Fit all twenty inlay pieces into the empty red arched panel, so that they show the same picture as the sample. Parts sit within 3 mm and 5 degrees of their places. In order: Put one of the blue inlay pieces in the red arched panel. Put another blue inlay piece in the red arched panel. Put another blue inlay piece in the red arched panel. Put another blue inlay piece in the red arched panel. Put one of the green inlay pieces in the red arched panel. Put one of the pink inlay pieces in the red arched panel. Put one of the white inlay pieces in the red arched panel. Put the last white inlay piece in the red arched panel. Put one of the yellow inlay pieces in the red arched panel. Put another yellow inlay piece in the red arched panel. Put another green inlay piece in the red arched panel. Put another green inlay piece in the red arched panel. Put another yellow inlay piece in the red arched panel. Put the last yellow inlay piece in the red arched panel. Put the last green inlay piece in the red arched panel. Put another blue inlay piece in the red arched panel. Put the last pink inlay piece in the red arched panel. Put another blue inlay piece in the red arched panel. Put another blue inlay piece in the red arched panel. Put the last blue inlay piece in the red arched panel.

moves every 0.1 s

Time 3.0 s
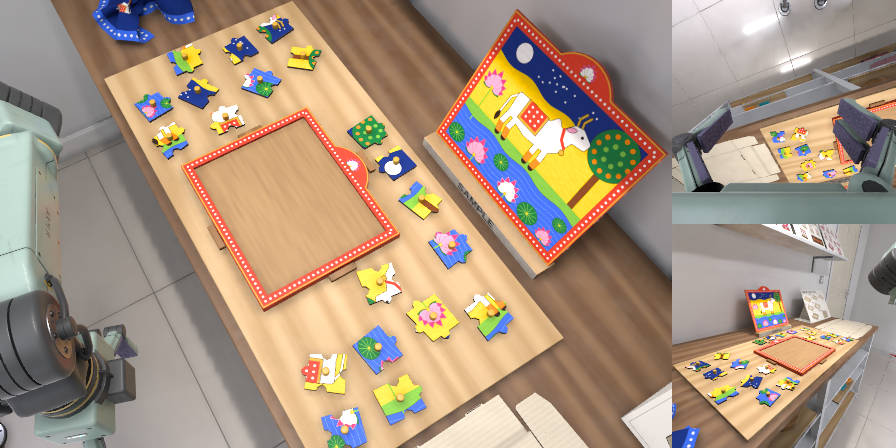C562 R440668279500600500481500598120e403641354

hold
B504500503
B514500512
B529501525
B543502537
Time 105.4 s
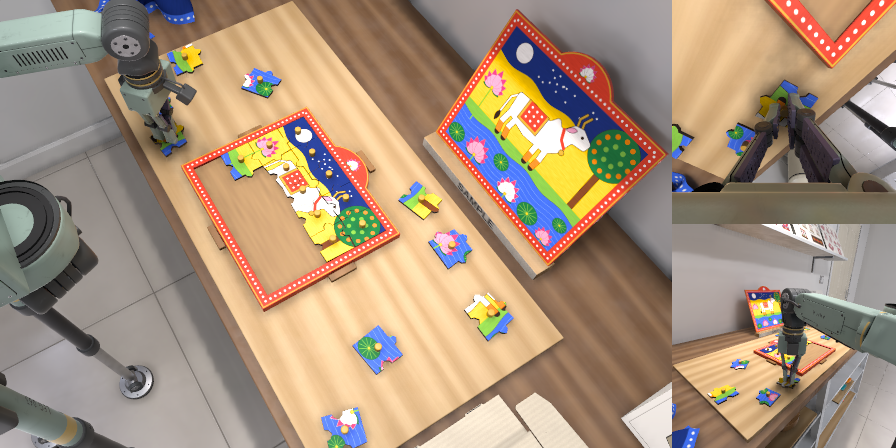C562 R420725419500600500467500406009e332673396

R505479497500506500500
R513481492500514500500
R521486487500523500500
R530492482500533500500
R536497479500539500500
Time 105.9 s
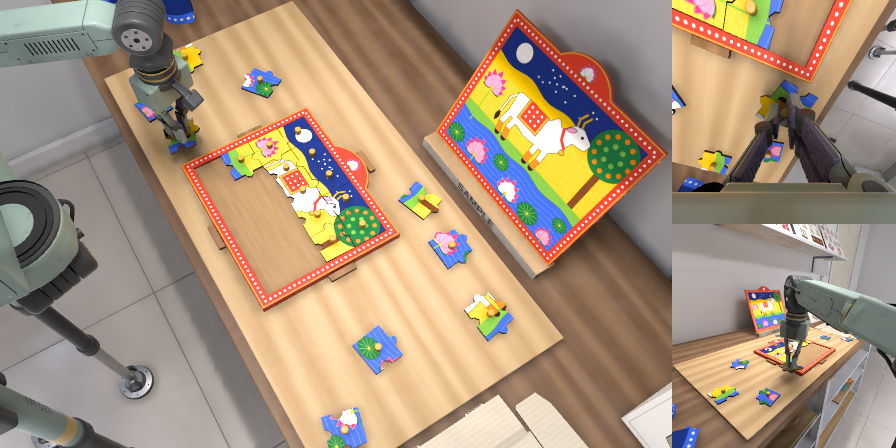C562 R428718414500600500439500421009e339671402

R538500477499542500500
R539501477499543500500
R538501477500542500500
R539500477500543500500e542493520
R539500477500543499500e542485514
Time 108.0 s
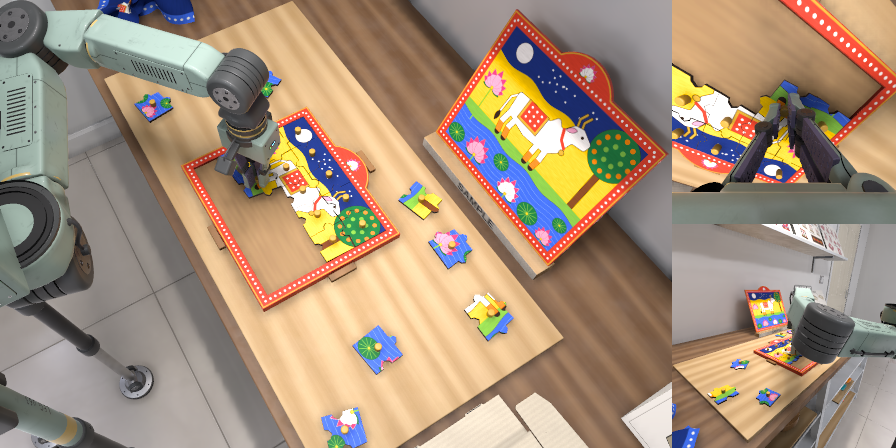C562 R464725392500600500411500545009e379674422

R500506500
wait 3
R500503500
hold
R500504500
hold
R500500500
hold
hold
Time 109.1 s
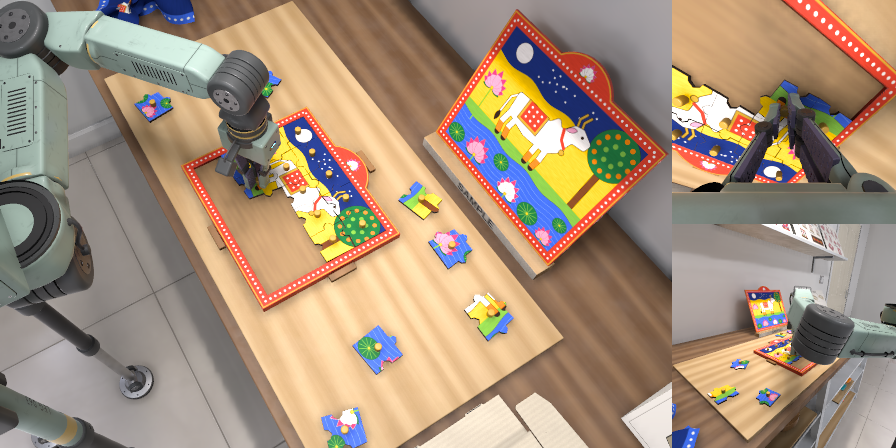C562 R464726392500600500411500545009e379675422

hold
hold
hold
R500500500500500500513
hold
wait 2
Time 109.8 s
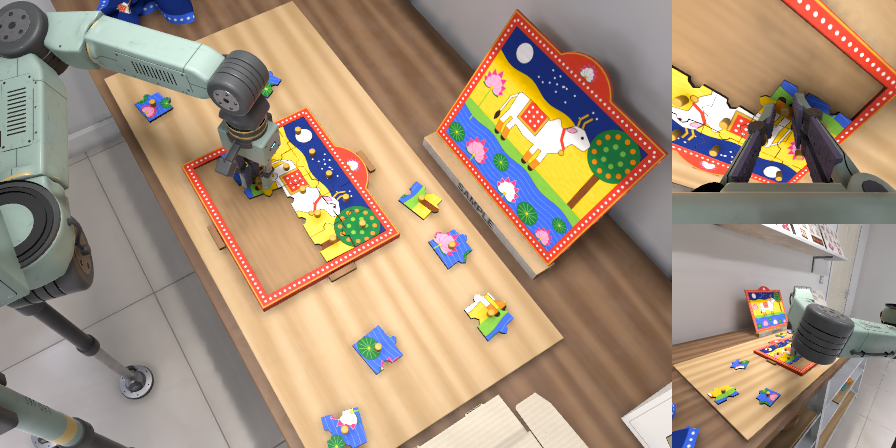C562 R464726392500600500411500545022e379675422

hold
R500497500
R500493500500500500528
R502488498
R505484496500499500500
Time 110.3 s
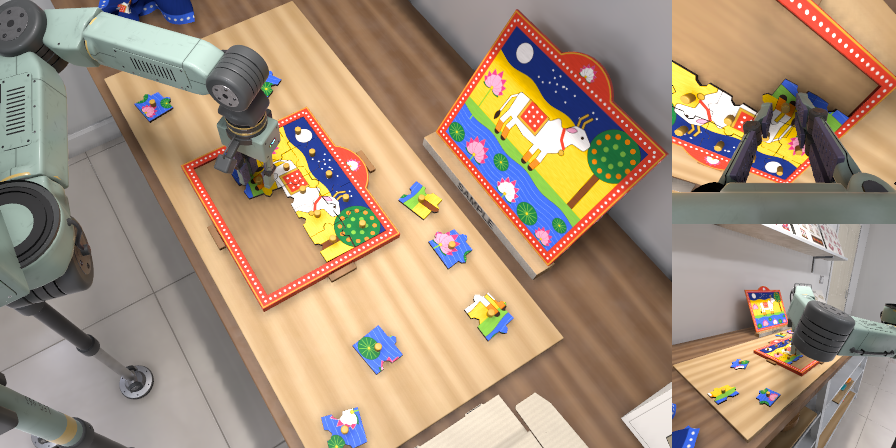C562 R464723392500600500411500545033e379673422

R517483489500496500500
R530487481500492500500
R544493472500488500500
R554497466500486500500
R561499461500485500500
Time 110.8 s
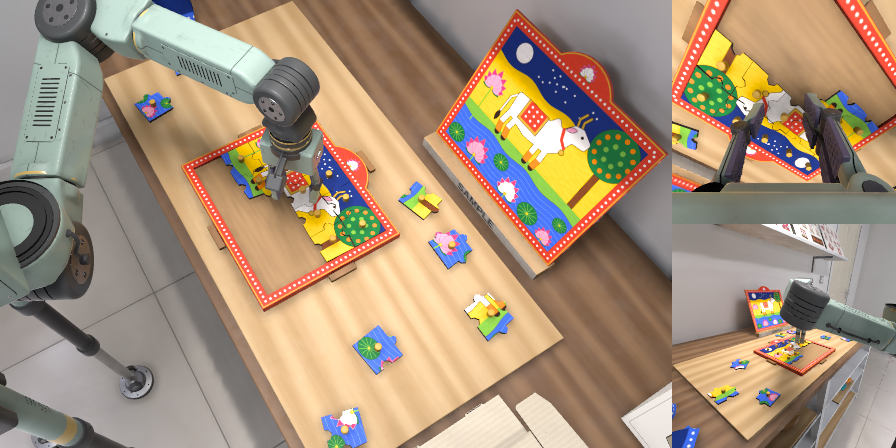C562 R485718379500600500404500528050e401665421

R562500460500484500500
R561501461500484499500
R562500460500484499500
R561500461500484499500
R563500460500484499500
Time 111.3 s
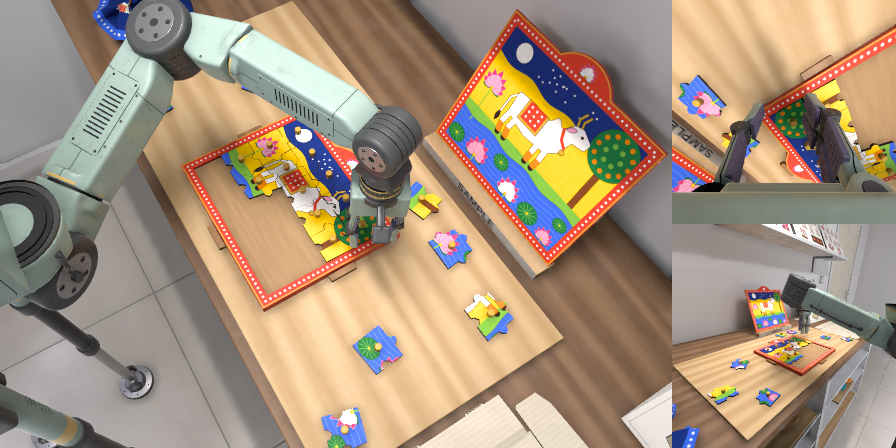C562 R517718359499600500400499499050e438660409

R563501460500484498500
R563501460500484498500
R562500460501484499500
R561500461501484499500
R556501464500485498500
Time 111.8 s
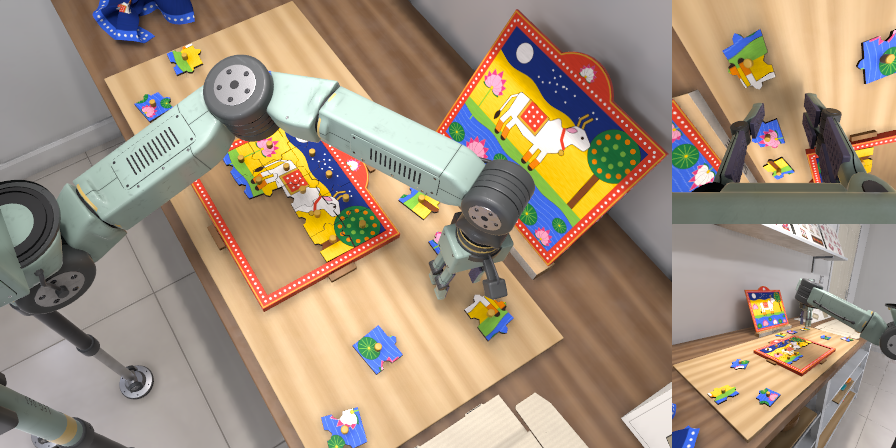C562 R549717338498600500404498471050e468662383

R547501471500488498500
R532501481500492498500
R519501489501495498500
R508501498
hold
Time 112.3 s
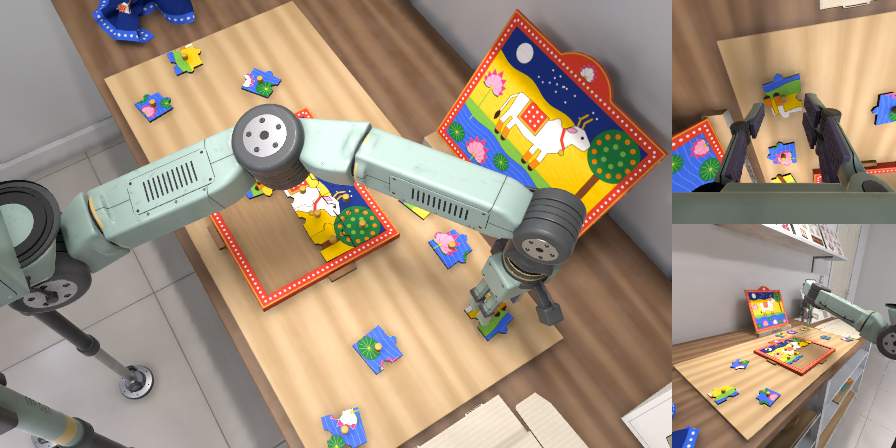C562 R561718331500600500408500461050e478666365

hold
hold
R501508500500500500474
R501516500
R501522499
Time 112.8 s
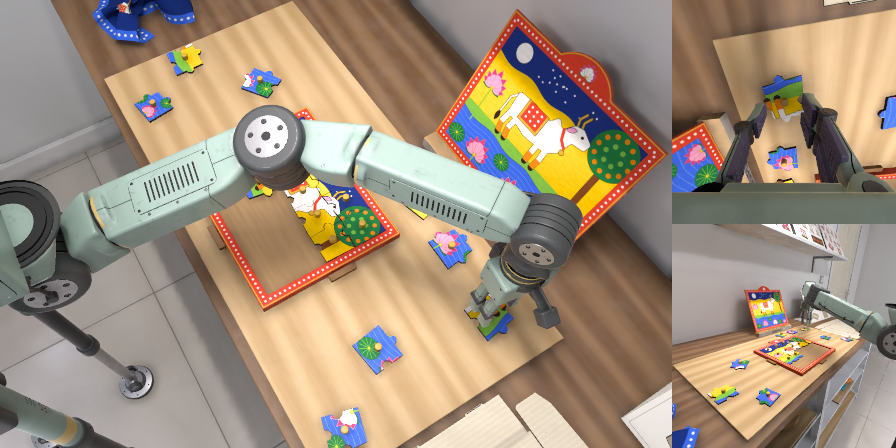C562 R561722331500600500408500461041e478667366

R500521500
R500517500
R500512500
R500505500
hold
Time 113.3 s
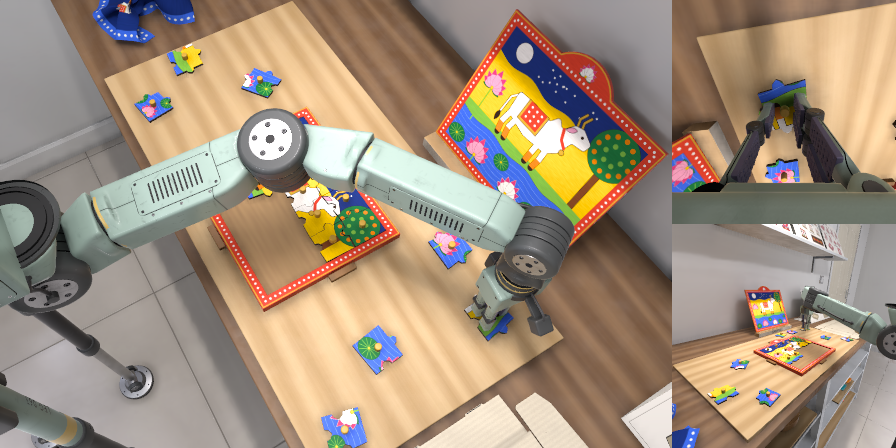C562 R561729331500600500408500461024e479671367

hold
R500499500499500500476
hold
R500500500500500500500
hold
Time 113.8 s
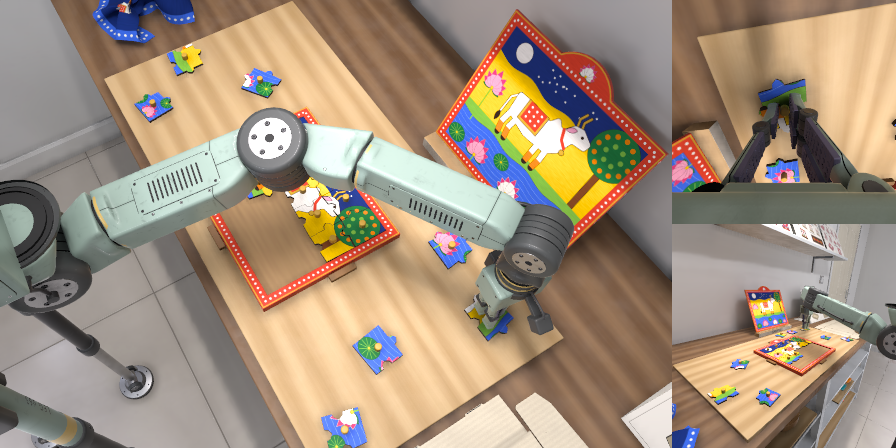C562 R561728331500600500408500461013e478671367

hold
hold
hold
hold
R500495500
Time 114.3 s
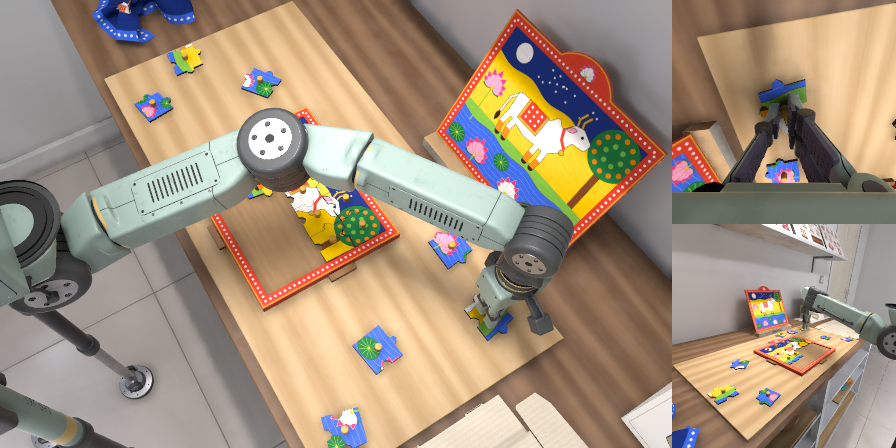C562 R561728331500600500408500461009e478671367

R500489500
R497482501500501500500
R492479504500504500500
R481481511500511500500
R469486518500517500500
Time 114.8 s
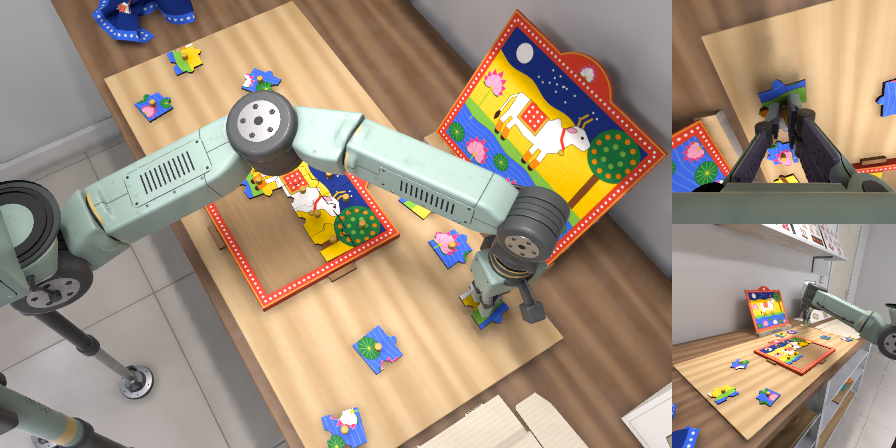C562 R556719334501600500404501471009e476666371

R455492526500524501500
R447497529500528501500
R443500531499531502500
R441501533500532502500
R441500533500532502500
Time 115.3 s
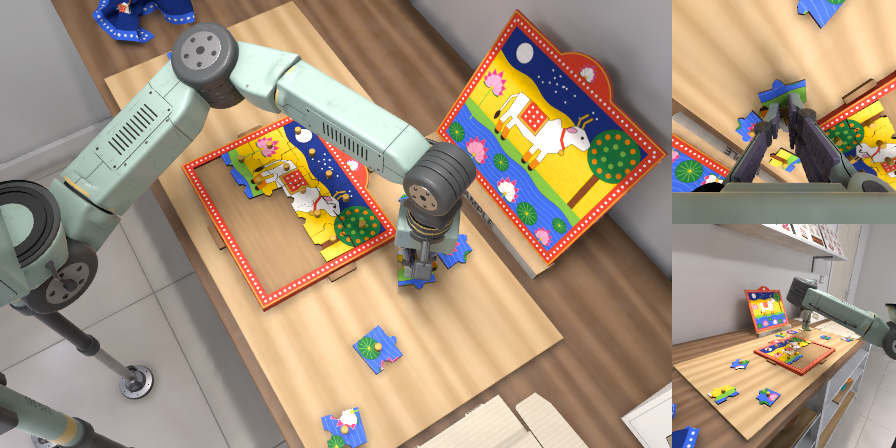C562 R528718349501600501403501522010e455662397

R441500533500532502500
R442500532500532502500
R442501532500532501500
R442501532500532501500
R440501533500532502500
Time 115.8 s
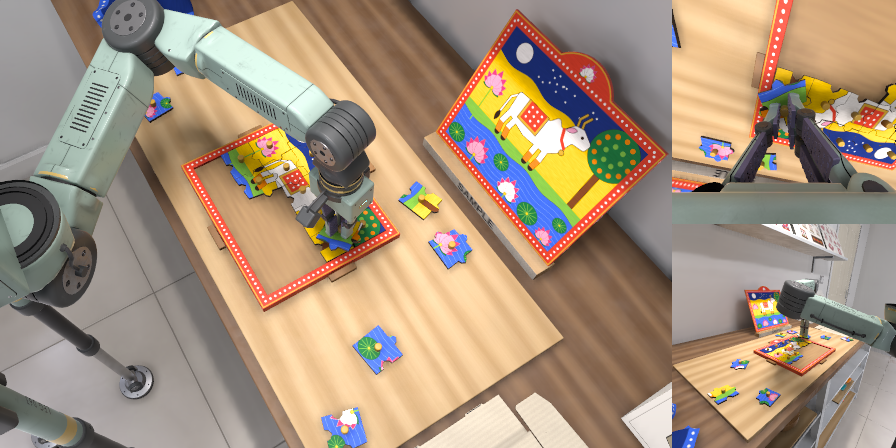C562 R498718365501600500430501572009e427665416

R441500533500532502500
R444501531500531501500
R450503528500527501500
R460505522500522502500e452507505
R474508514500514502500e466496500
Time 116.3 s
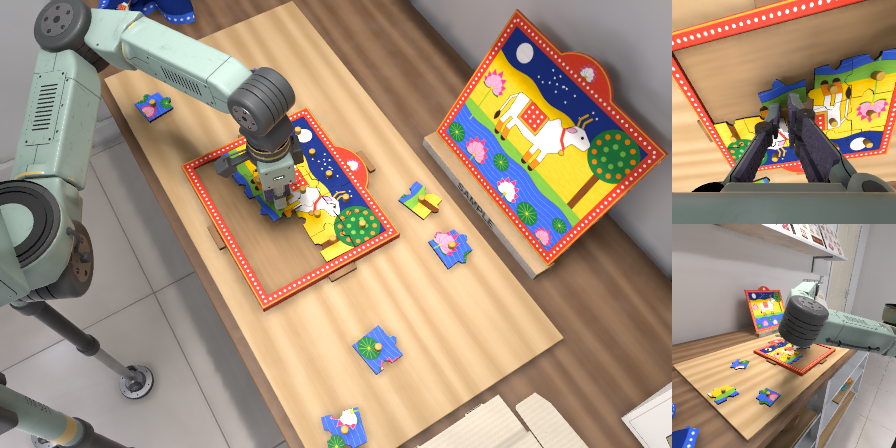C562 R473720379500600500470500595009e397673423

R486510508500508501500e479495499
R495509503e493497499
R499507501
hold
hold
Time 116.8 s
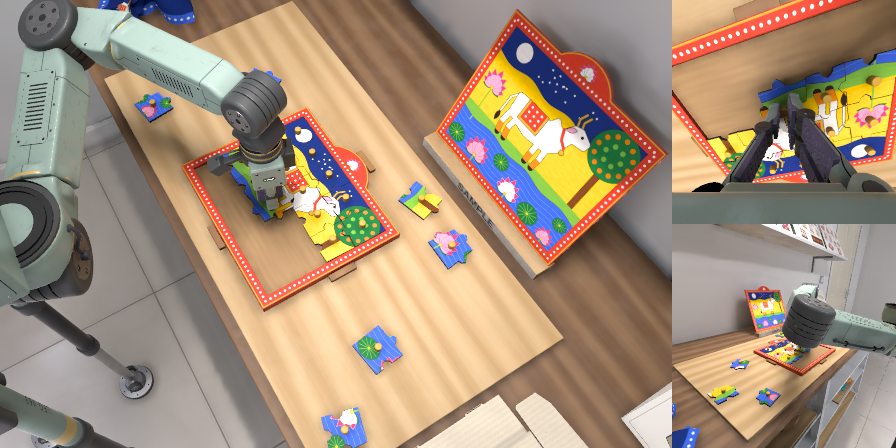C562 R470723380500600500474500597009e392672423

hold
R500501500
R500504501
R500505501500501500500
R500506501
R500506500
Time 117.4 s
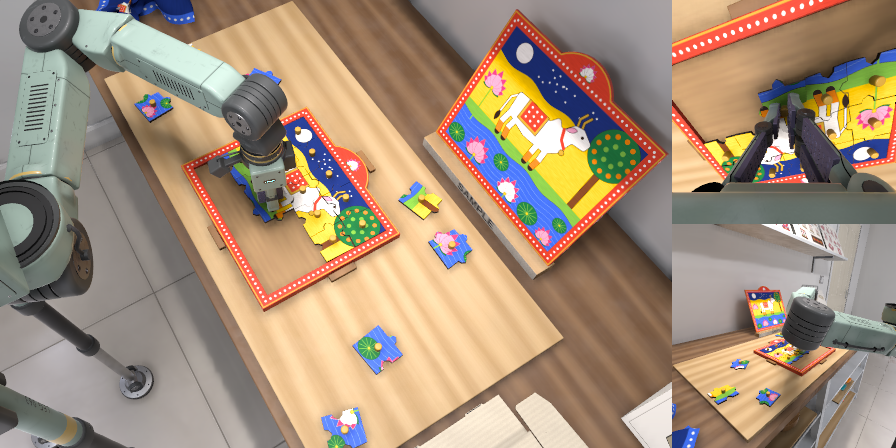C562 R470725381500600500475500597009e391673423

R500506500
R500505500
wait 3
R500503500
hold
hold
R500500500
hold
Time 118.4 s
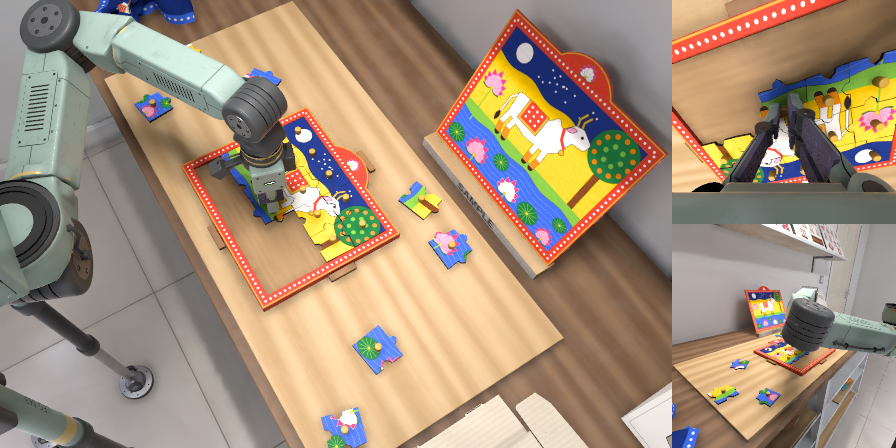C562 R470726381500600500475500597009e391674423

hold
hold
R500500500500500500513
hold
hold
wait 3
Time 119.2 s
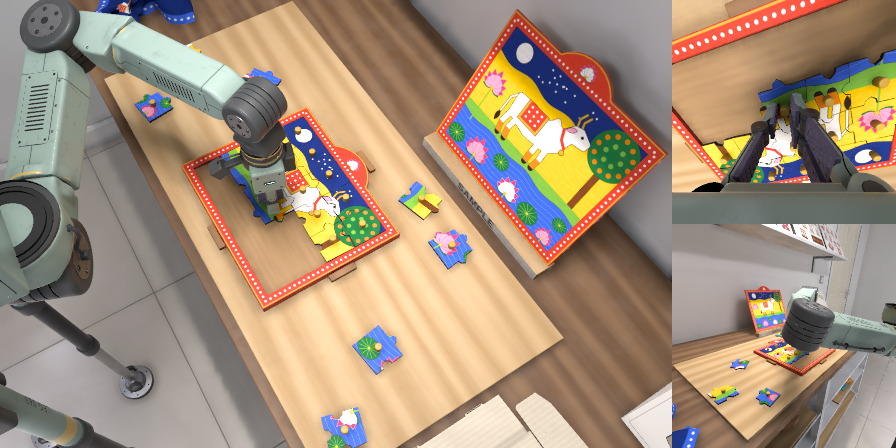C562 R470726381500600500475500597015e391674423

hold
hold
hold
R500497500
R500493500500499500528
R499486503
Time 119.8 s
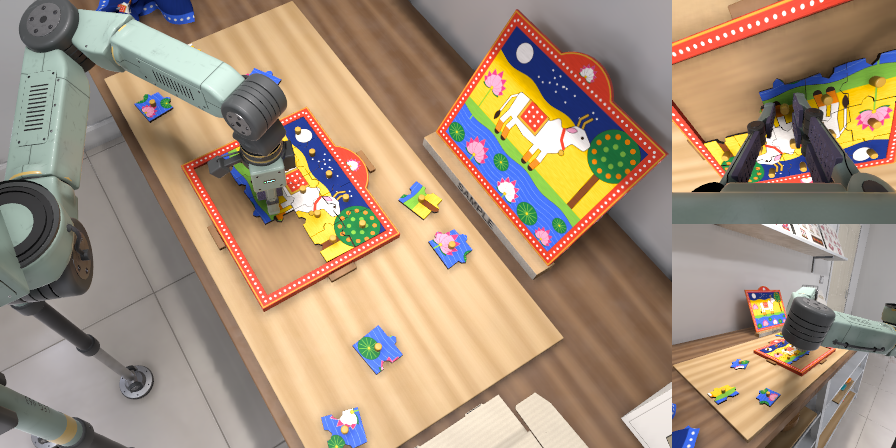C562 R470724381500600500474500597024e391673423

R496482508500497500500
R489483520500492500500
R482488533500487500500
R475494545500482500500
R471499552500480500500
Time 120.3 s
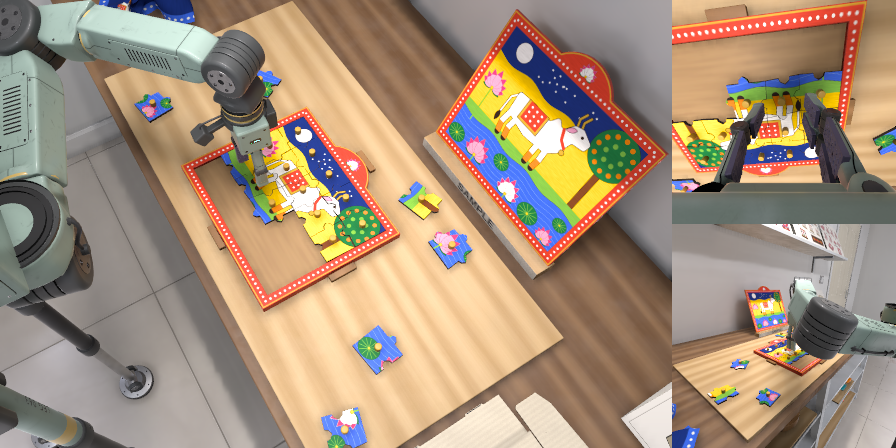C562 R462718396500600500454500589050e378672421

R469500556500478500500e454502488
R469500556500478501500e458486483
R468500558500477501500e461482481
R468500558501478500500e471493485
R469500558501478500500e476502489
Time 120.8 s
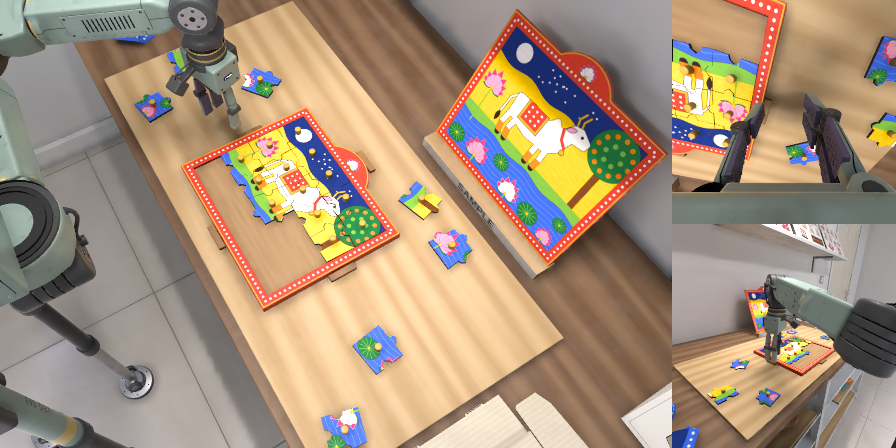C562 R445718426500600499423501564050e357669413

R469500557501478500500e482502491
R469500557501477501500e487500493
R469500557501477501500e491500495
R469501557501478501500e496500498
R470500555501479500500e500499500
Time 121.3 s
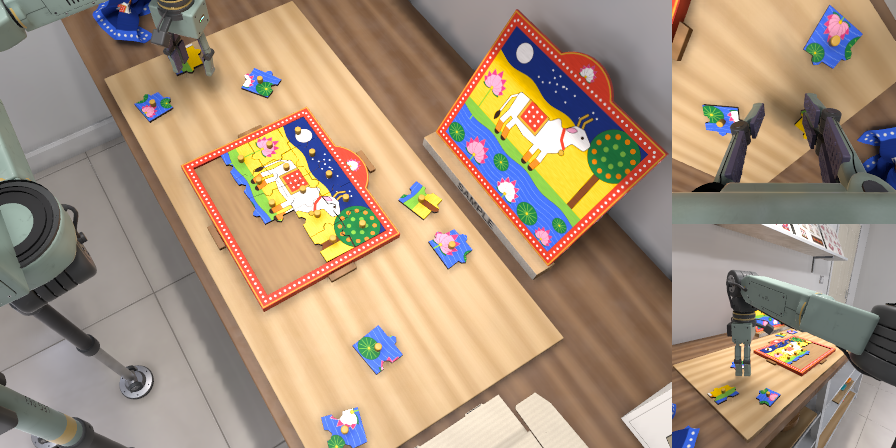C562 R428718455500600499404500529050e351670410

R474500549501481500500
R480500538501485500500
R488500523501491501500
R495500512501495501500
R499500505
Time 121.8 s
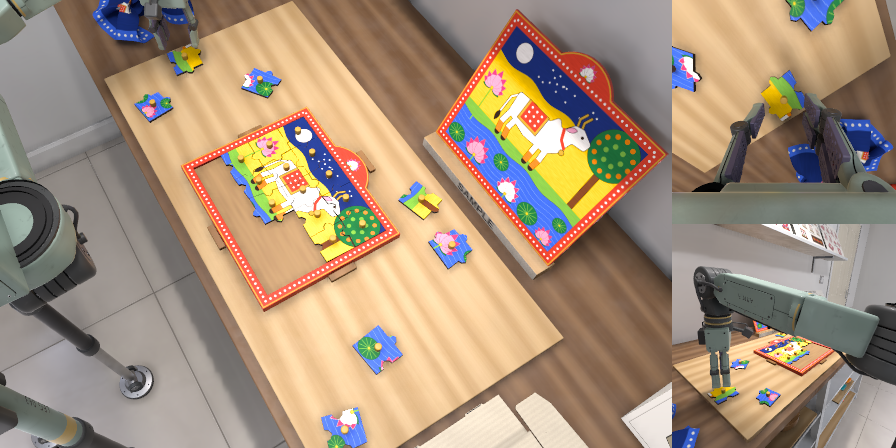C562 R420718469500600499400500509050e353670411

hold
hold
R501501499500500500474
R501508499
R501516500
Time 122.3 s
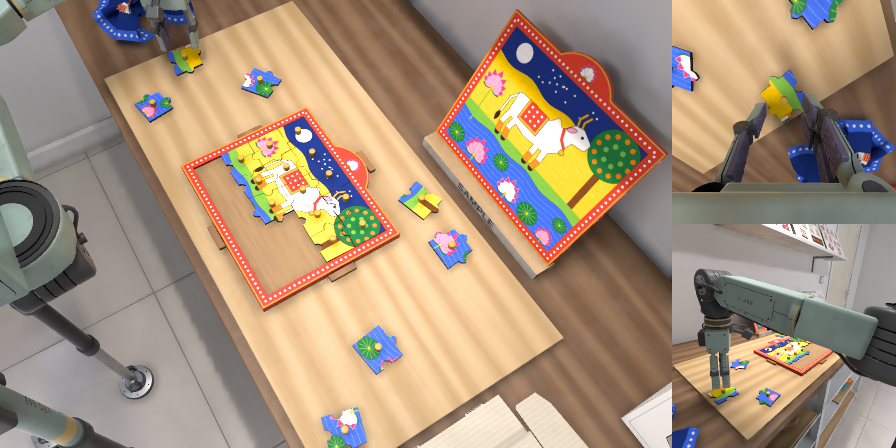C562 R421720469500600500400500509042e353670411

R500521500
R500521500
R500517500
R500511500
hold
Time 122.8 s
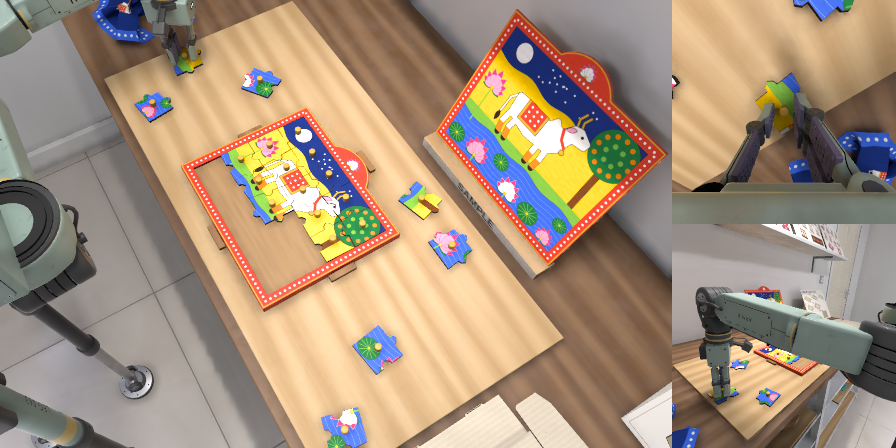C562 R421728470500600500400500509024e352675412

R500501500
R501500500500500500476
hold
hold
hold
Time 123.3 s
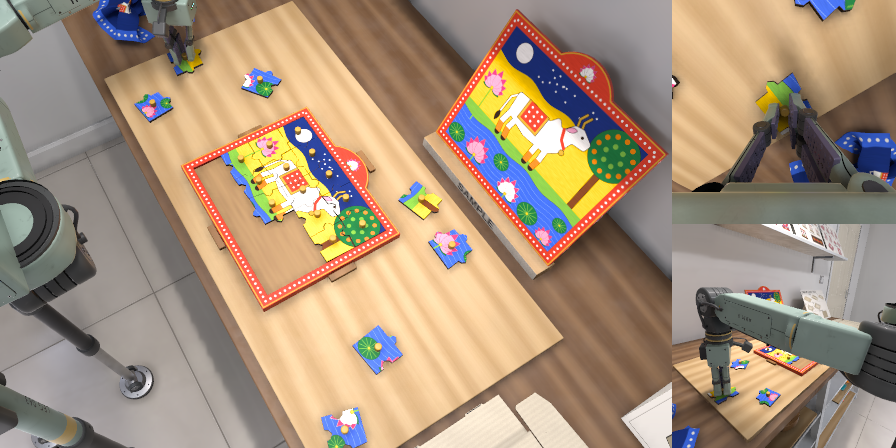C562 R421728470500600500400500509010e352675412

hold
hold
hold
hold
R500495500
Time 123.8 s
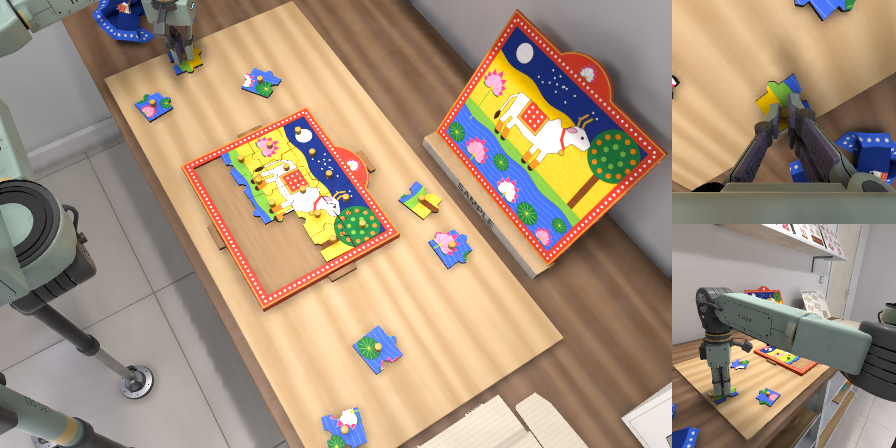C562 R421728470500600500400500509009e352675412

R500489499
R501482497
R504479492
R510481481
R518486468
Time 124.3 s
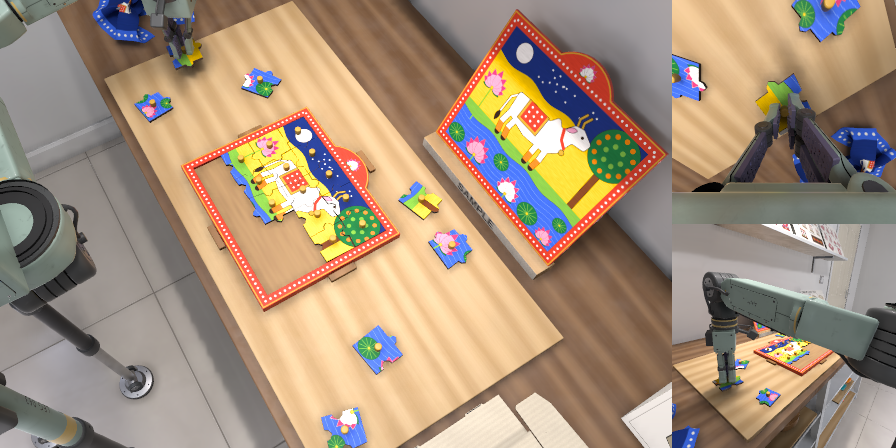C562 R423720466500600500400500509009e352671411

R525492456500500500500
R530497448
R531500443499499500500
R532500441
R532500443
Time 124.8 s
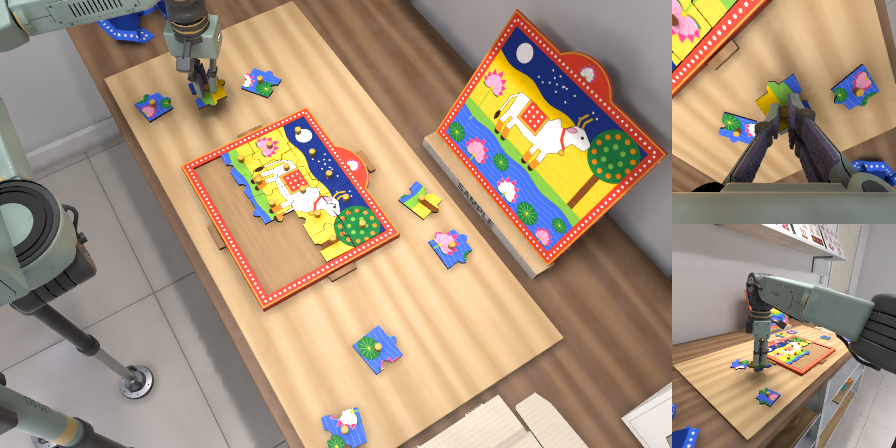C562 R439718436499600501400499508009e353667410

R533500442
R533500443499499499500
R533500441
R533500441e531486508
R532500442e536484507
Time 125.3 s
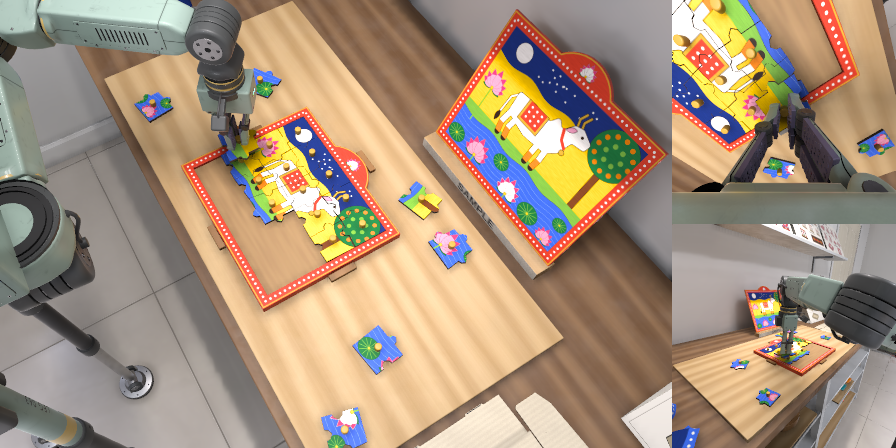C562 R455718409500600501400500507009e365661414

R533500442e542491510
R532500443499499500500e549504514
R533500442e555501511
R532500444e557502508
R527502451e553507505
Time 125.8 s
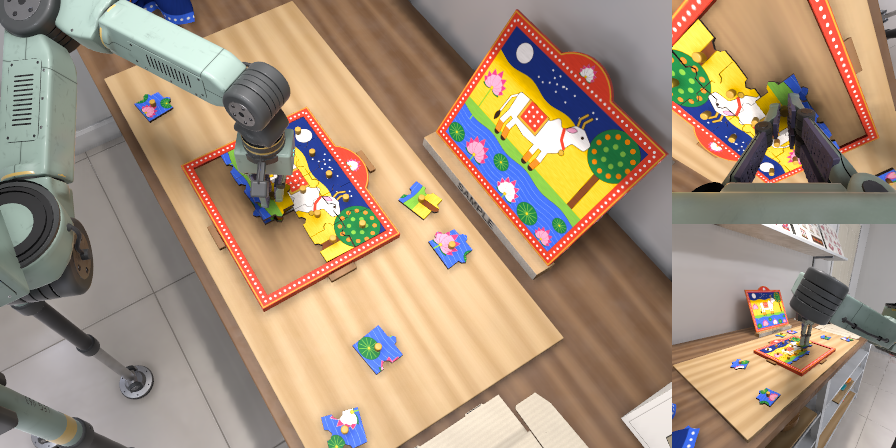C562 R472718380499600500400499506009e391659419

R522505460e544507502
R514508475500499499500e527503500
R508509487
R503509495
R501507499
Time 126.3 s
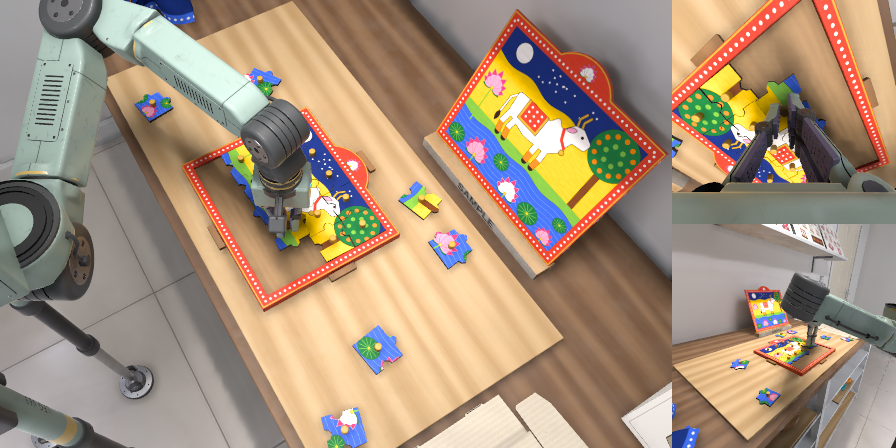C562 R478722367500600500400500505009e405661420

hold
hold
hold
R500501500
R500504501
R500505500
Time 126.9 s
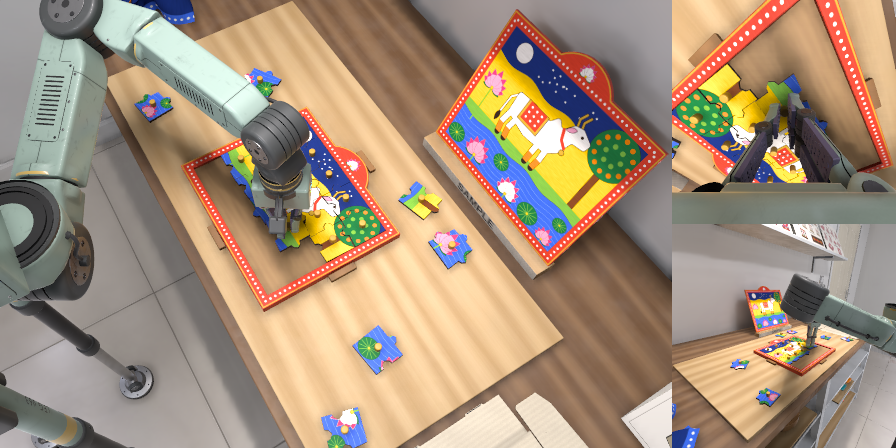C562 R478723367500600500400500505009e405662420

R500506500
R500506500
R500506500
R500505500
hold
